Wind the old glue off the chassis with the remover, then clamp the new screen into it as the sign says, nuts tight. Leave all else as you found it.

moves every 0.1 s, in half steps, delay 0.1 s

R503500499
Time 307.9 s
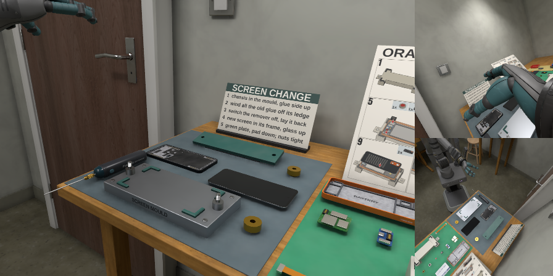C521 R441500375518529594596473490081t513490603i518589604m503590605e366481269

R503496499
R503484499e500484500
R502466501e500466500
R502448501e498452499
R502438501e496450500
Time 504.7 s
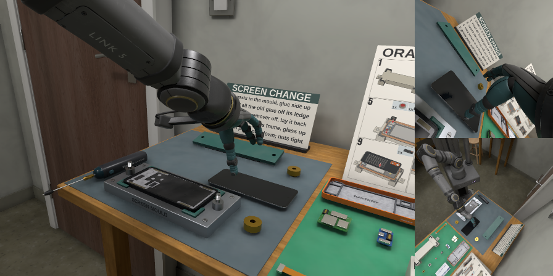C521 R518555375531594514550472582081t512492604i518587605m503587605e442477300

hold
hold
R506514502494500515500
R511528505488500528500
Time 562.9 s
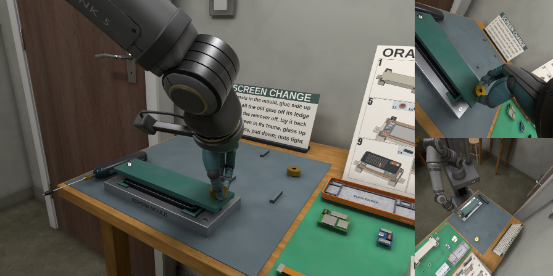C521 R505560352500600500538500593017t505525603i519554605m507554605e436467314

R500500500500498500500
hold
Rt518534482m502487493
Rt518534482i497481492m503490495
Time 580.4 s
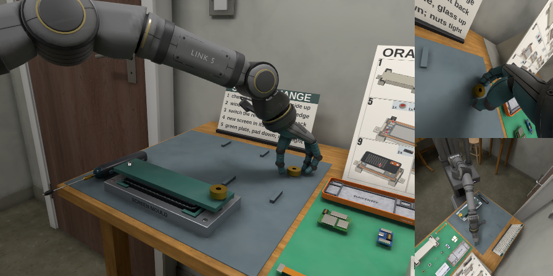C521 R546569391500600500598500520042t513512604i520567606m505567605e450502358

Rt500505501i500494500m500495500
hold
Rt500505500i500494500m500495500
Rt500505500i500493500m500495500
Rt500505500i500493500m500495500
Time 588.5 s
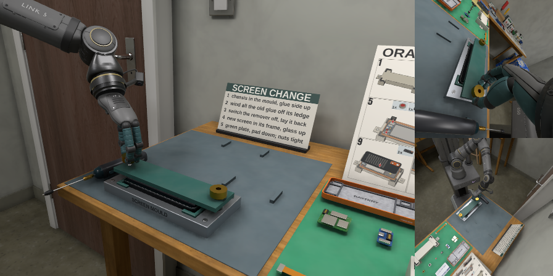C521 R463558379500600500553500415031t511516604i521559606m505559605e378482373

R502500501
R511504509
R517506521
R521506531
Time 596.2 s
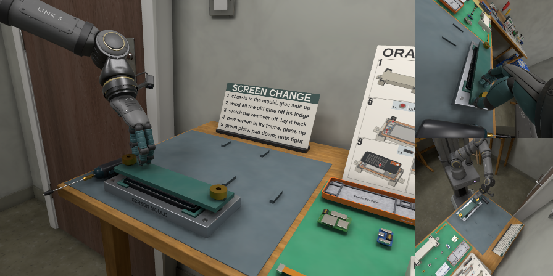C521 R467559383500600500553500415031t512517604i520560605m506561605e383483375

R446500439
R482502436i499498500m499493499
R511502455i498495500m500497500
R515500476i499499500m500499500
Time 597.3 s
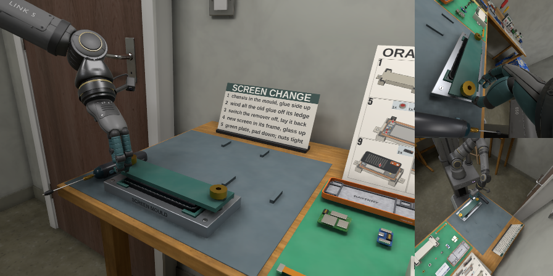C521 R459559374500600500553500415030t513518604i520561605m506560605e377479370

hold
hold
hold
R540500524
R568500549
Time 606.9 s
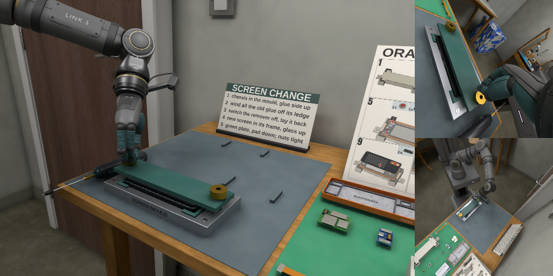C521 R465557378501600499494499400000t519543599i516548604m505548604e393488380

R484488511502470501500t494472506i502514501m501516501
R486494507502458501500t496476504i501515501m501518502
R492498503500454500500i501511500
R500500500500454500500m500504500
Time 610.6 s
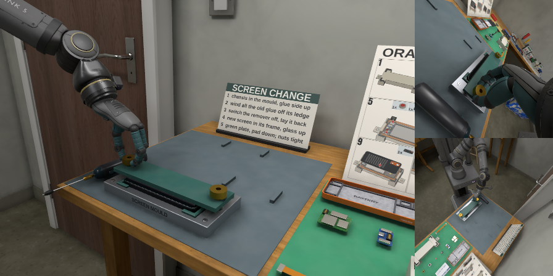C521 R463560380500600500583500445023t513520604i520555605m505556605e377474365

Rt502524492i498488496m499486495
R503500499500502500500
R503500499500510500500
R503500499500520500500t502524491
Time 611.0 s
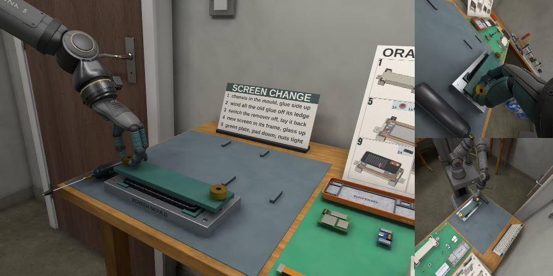C521 R463560380500600500583500444019t513522604i520554605m504554605e377474365

R501500498500526500500
R501500498500528500500t504527489i498487495m501486493
R501500498500528500500t505530487i497486494m500484492
R501500498499530502500t506533485i497484494m500482491
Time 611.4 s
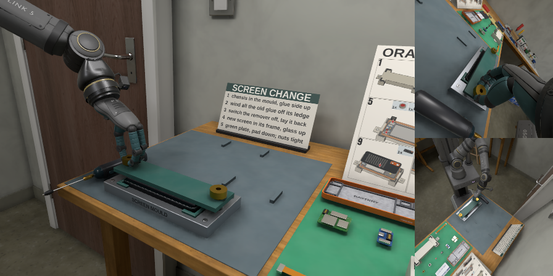C521 R463560380500600500574500433019t511523604i521554605m505554605e377476368

R503500499502530501500t507533485
R503498499500530500500
R503498499500528500500
R502500501500528500500t509530487i497486495m498484492
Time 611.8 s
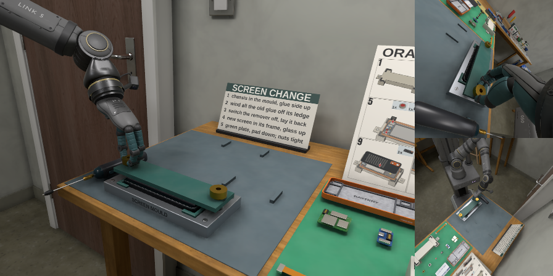C521 R463560380500600500561500421018t508523604i521553605m507554605e379479371

R503500499500528500500t511533484i497485494m497482491
R500500500502530501500
R501500498500530500500t513533484
R501498498500530500500
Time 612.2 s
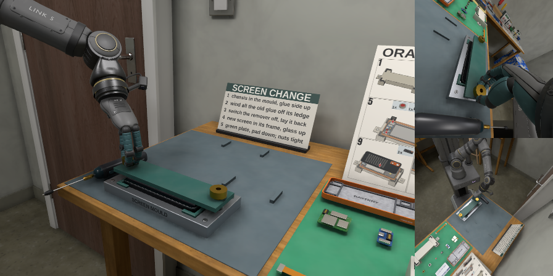C521 R463560380500600500547500412016t506524603i522553605m503554605e381482374

R503498499500530500500
R503498499500528500500t516532485i496485494
R504498500502524501500i495483493
R504498500502518501500
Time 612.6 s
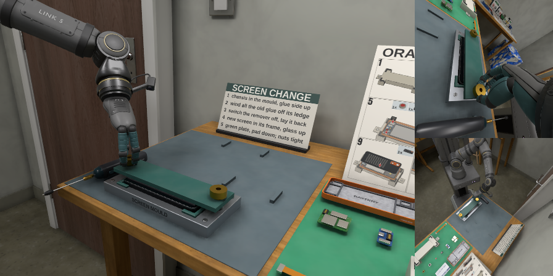C521 R462560380500600500531499405015t506525603i522553605m502552605e384484376

R504498500502512501500
R504498500500510500500t517531484m502485492
R504498500500510500500
R504498500500512500500
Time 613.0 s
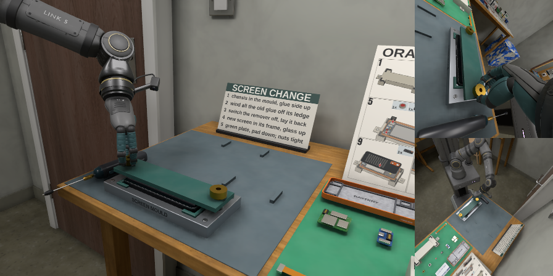C521 R462560380500600500524500403015t506525603i521554605m504552605e385485377

R506498501502512501500t518532484i496480492
R510498502502510501500
R512498503500510500500
R512498503500510500500
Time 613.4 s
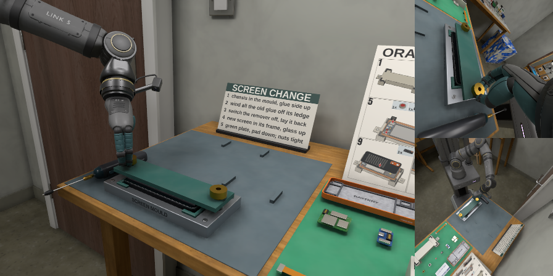C521 R461560379499600500518500402015t508526603i518555605m506551604e386485378

R512498503501510498500
R512498503501510498500t518531484i499481492
R512498503501516498500
R513498501500522500500
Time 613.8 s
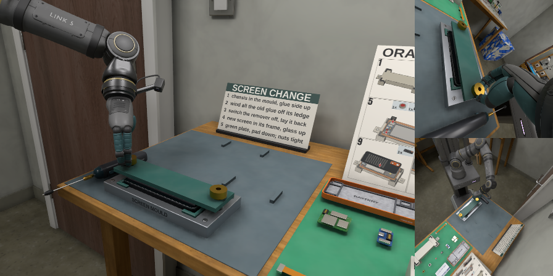C521 R461560379500600499512499401014t507526603i517555605m506551604e388486378

R513498501502522501500
R513498501503516499500t509530486i500483494
R512496503501512498500
R512496503501510498500
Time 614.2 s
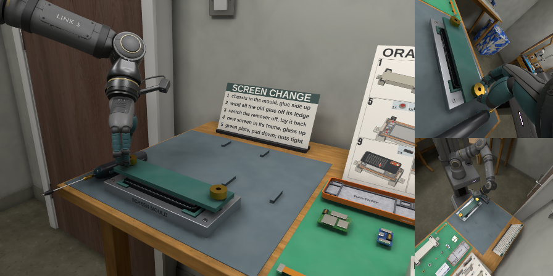C521 R461560379499600500501500400012t505527602i518554605m506550604e390487379

R512496503500510500500
R512496503503510499500t514525488i498483493
hold
hold
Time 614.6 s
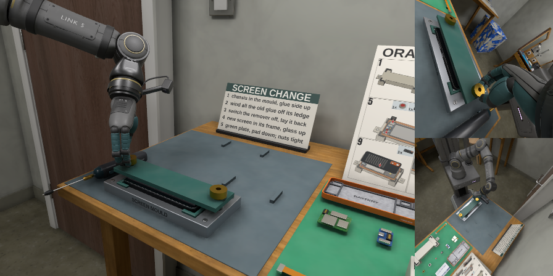C521 R462560379499600500494500400010t502530601i519554605m506550604e391488380

hold
R503500499500500500500t516525488m498485492
hold
hold
Rt517525488i499483493m501490494
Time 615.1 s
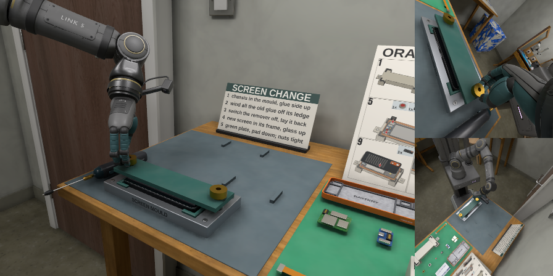C521 R461560379500600500493499400008t503530601i518553604m504547603e391488380

Rt516528486i498478491m501491496
hold
hold
R511500500t514526488i496481492m500494497
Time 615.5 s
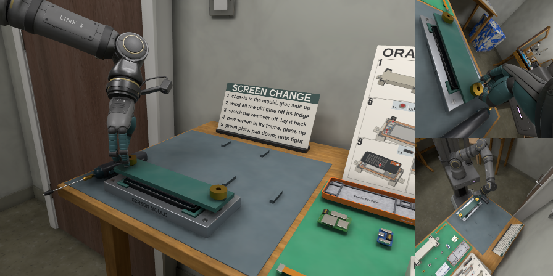C521 R461560379499600499493499400004t505531601i521553605m504542601e391488380

Rt507512496i498490497m500498499
Rt500499500i501500500m500501500
Ri501501500m500502500
R511500500t501498500i501501500m500503500
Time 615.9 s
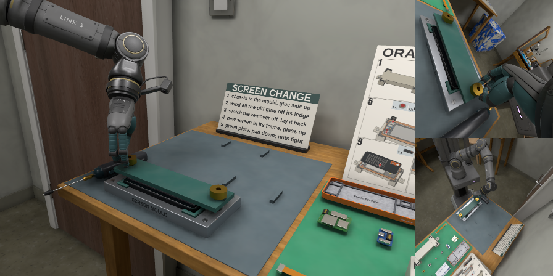C521 R461560379499600499493499400006t504530602i520555605m504542602e391488380

Ri500502499m500503500
Rt501496500i501503500m500505501
Rt505487502i500510500m501517503
Rt508482502i500512500m501522503
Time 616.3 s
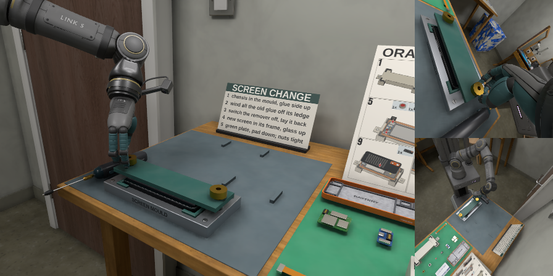C521 R461560380499600500493500400011t504527602i521558605m504545601e391488380

Rt509485502i499508500m502526503
Rt506492501i499501500m501512501
Rt502499501m501502501
Rt500502500m500496500
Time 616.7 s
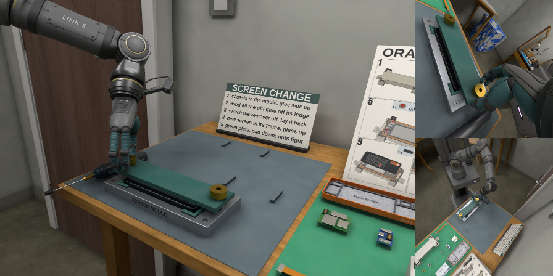C521 R462560379500600500493500400044t513512604i520566605m505569605e392488380

R504498500500488500500t500502500
R508496501500472500500t500502500i500499500m500498500
R508496501500460500500
R506498501500456500500
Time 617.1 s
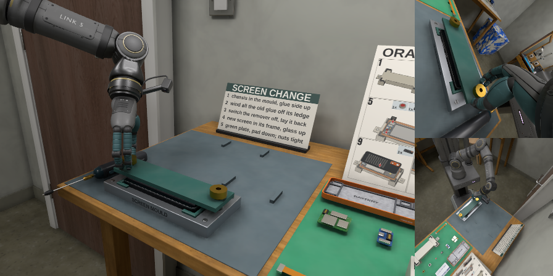C521 R462560380500600500503500400039t513514604i520565605m506565605e391487380

R503498499500454500500
R501500498500454500500
R501498498500454500500
R501500498500454500500
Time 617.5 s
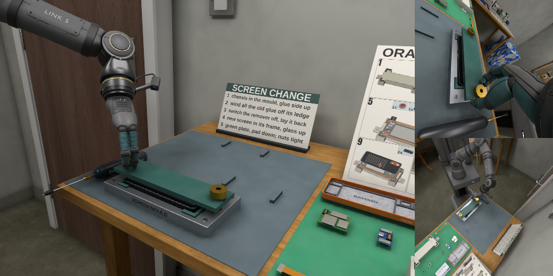C521 R463560380500600500530500405038t513514604i520565605m506565605e386484377

R502500501500454500500
R502500501500454500500
R503498499500454500500
R501500498500454500500
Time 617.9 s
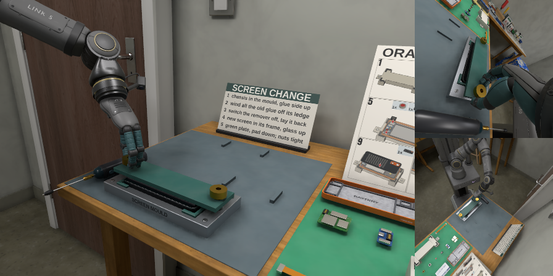C521 R463560380500600500552500415038t513514604i520565605m506565605e381480373

R501500498500454500500
R501500498500456500500
R501500498502456501500
R501500498502456501500
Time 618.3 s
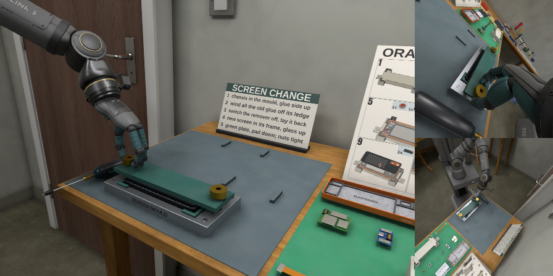C521 R463560380500600499576500435038t513514604i520565605m506565605e378476368

R500500500500460500500
R502500501500468500500
R503500499500478500500
hold
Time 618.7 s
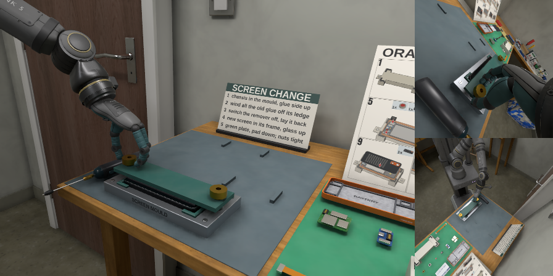C521 R463560380500600500589500454038t513514604i520565605m506565605e377472363

hold
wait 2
Rt500502500i500497500m500498500
Rt500504500i500495500m500495500
hold
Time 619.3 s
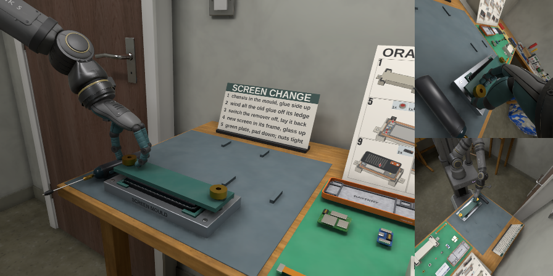C521 R463560380500600500590500457036t513515604i520563605m506564605e378471362

Rt500504500i500495500m500495500
Rt500503500i500495500m500495500
Rt500503500i500495500
Rt500503500i500495500m500495500
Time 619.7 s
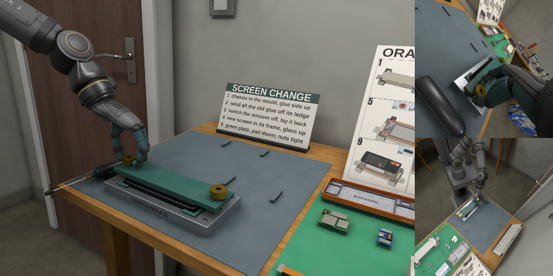C521 R463560380500600500590500457026t513519604i520557605m506558605e378471362

Rt500504500i500495500m500495500
Rt499499500i500499500
Rt500510497i499495498m500496498
R500500500t502522493i498489496m499491496
Rt503533487i498484494m499486493
Rt503531487
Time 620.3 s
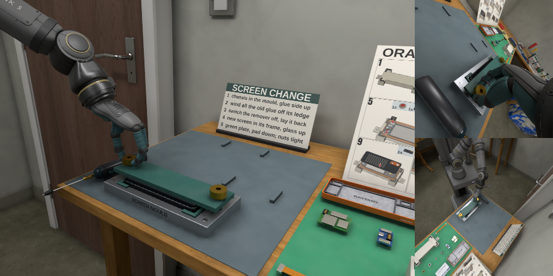C521 R463560380500600500590500457020t513522604i520554605m505555605e378471362

Rt503532486i498483493m499483492
R501498498500502500500t503532485i497482493
R503498499500508500500t503533485m499482492
R503498499500516500500t504533484
R501498498500520500500m499482491
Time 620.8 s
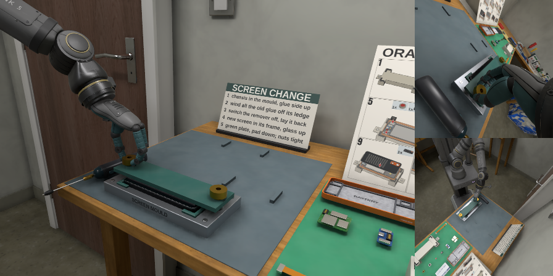C521 R463560380500600500590500456018t513523604i521552605m505555605e377471362

R501498498500522500500t505534484
R502498496500524500500
R502498496500524500500
R503498497500524500500
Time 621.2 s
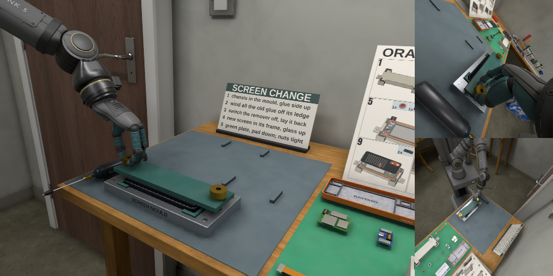C521 R463560380500600500583500445016t511524604i521552605m500552604e377473365

R503498497500524500500
R502498496500524500500i496482492
R502498496500522500500
R502498496500516500500
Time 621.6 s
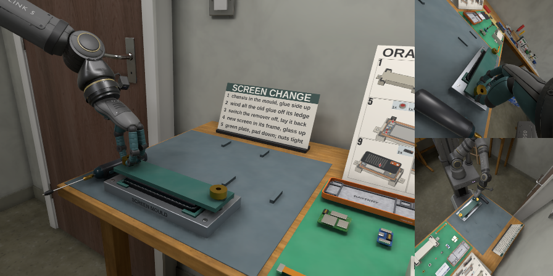C521 R463560380500600500575500434016t509524604i522552605m500552604e378476368

hold
Rt510533484i494482492m504484492
hold
hold
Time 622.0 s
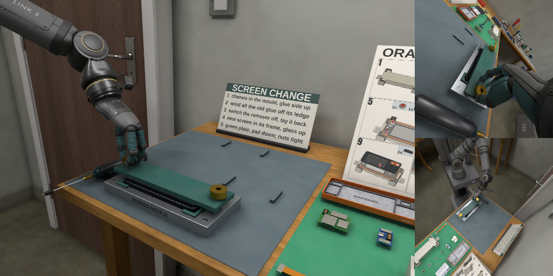C521 R463560380500600500571500429015t508524604i523551605m500552604e378477369

R502498496500510500500t511534484
R502498496500516500500
R502498496500522500500
R502498496502524501500t512534483
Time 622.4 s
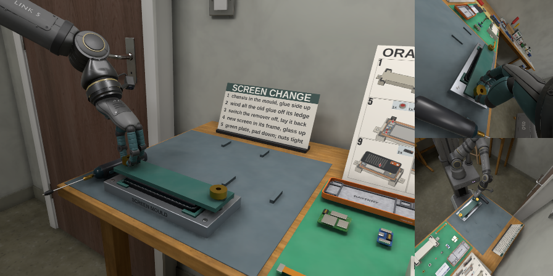C521 R463560380500600500568499426017t508524604i521552605m503553605e379477370

R502498496501526503500
R502498496499526502500
R500498496500526500500t515534483i495480491
R500498496500524500500
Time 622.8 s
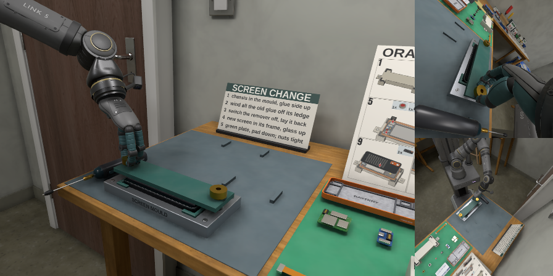C521 R463560380500600500557500418016t506524603i521551605m504554605e381479372

hold
Rt516534482i490481489
R503498499500504500500
hold
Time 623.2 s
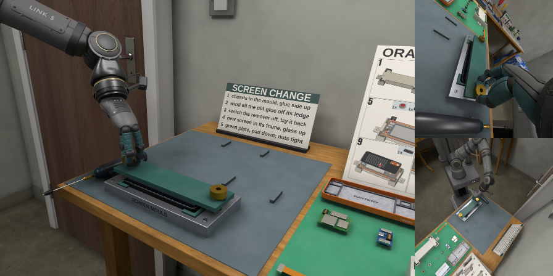C521 R463560380500600500549500413014t507524603i526548604m505554605e382481373

Rt518535482i493480490
hold
R500498496500510500500
R500498496500518500500t519535481i495480490
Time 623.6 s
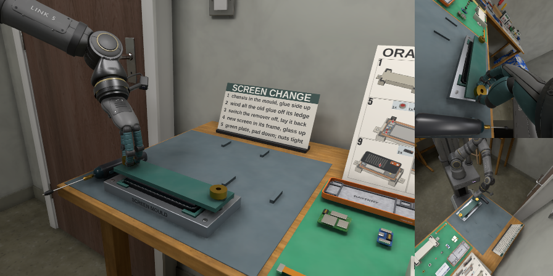C521 R463560380500600500548500413016t507524604i521551605m504554605e382481374

R500500496500524500500
R500500496502526501500
R500500496501526503500
R500500496501526503500
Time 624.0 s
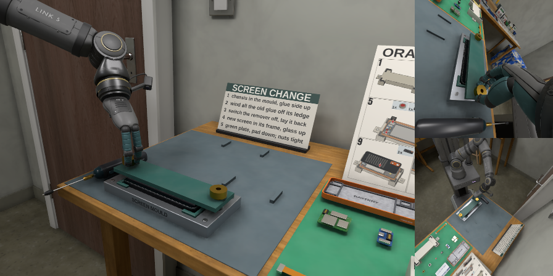C521 R463560380501600500539500408017t508524604i522551605m504554605e383483375

R500500496499526502500
R500498496500526500500
hold
R500500496500512500500
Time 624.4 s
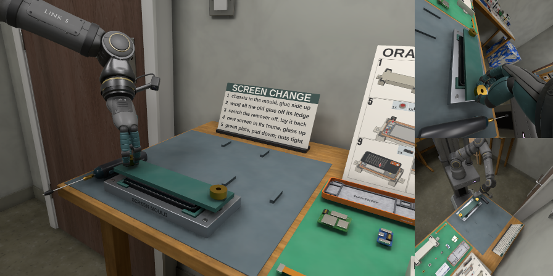C521 R463560380500600500527500404017t508523604i522550605m504555605e386484377

Rt494524487i496485494m500480491
Rt491509497
Rt491506499m499485493
Ri499484493
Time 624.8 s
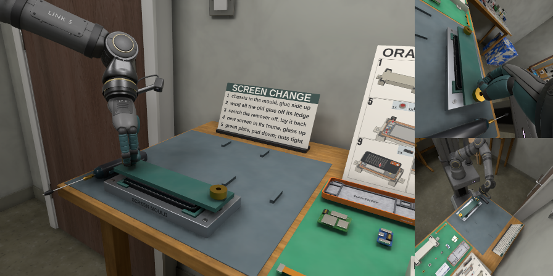C521 R464560378500600499521499402000t525549593i517546604m507548604e387485377

R497498512t493507496
hold
R501500503500500500500t493509495i499483492m497483491
Ri498482492
Rt493509494i498483493
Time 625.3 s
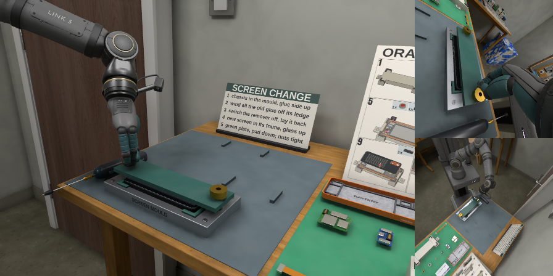C521 R464560378500600499521499402000t525549595i517546604m507548604e387485377

Rt494509493i498484494
Rt492511492i496485494m499485492
R498500506t491508494i494489497m499487494
R498500504t489503497i494494499m500491496
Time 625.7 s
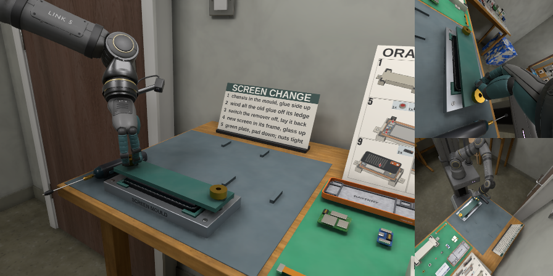C521 R464560377500600499520499402000t529545596i522542604m505544604e387485378

R498498504t489496500i496497499m499495497
R499490506t492487504i503500500m498499499
R498482506t494488504i503502501m499501500
R498478504t494487504i501506502m500504501
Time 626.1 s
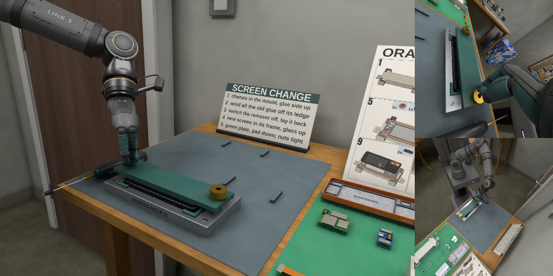C521 R464559377500600499520499402000t523540597i516544606m505545604e387484377

R498478506t495489503i500508502m500505501
R494484515502498501500t495484503i500513502m500512501
R491490520t496482502i502517500m500516500
R493496517502498501500t497484503i502515500m500515500
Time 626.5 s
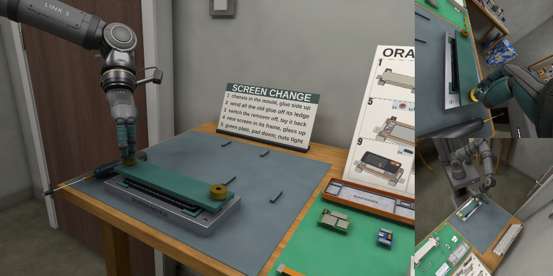C521 R463556379500600500521500402016t516525601i517554608m505553606e386483376

Rt498491502i502509499m500509500
Ri501505498
hold
Ri501500499
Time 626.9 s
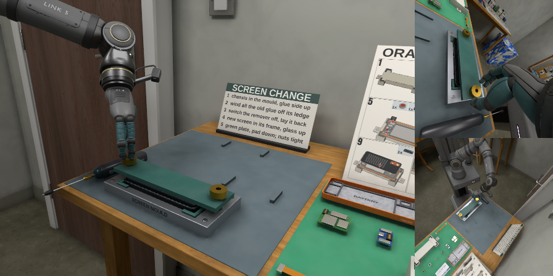C521 R462555381500600500522500402039t514513604i519565607m505564606e386483376

R503494499t500498501i501502500m500503500
R503474499503500499500t499497501i501503499m500504500
R501454498507500494500
R499442497513500486500t499495500i500506499m500506500
